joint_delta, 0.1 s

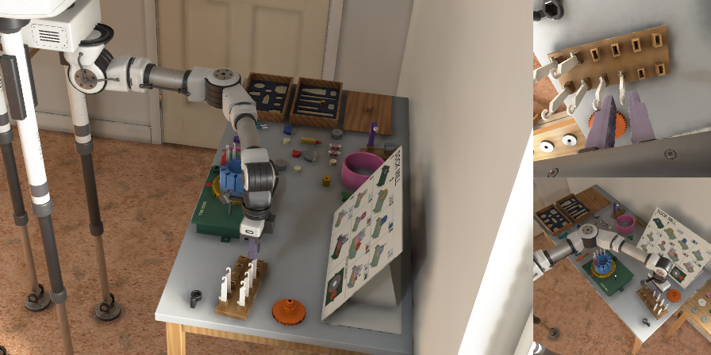R joints -4 90 94 75 88 86 -65, 755 -335 123, 0 0 -100, 10 100 0, 16. Torso joints 672. Base. Camera 937 -1577 1272, -10 80 -59, 98 17 5

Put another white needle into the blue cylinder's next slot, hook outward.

R500487511500510486499500 B500500500
